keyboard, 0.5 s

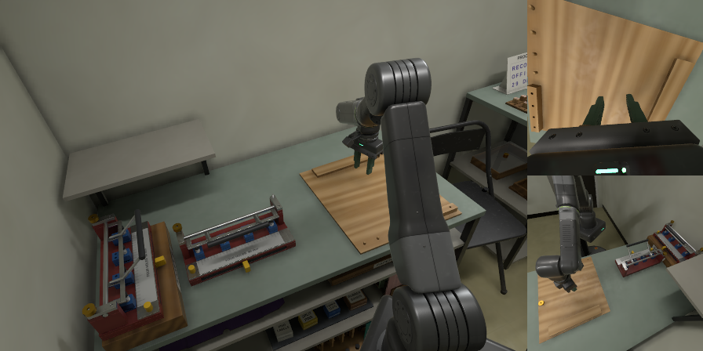R 270 739 907, -1 100 0, -64 0 77, 40. Base. Camera 851, -6 63 77, 99 10 0

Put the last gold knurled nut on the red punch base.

> d127 f17 w47 q1
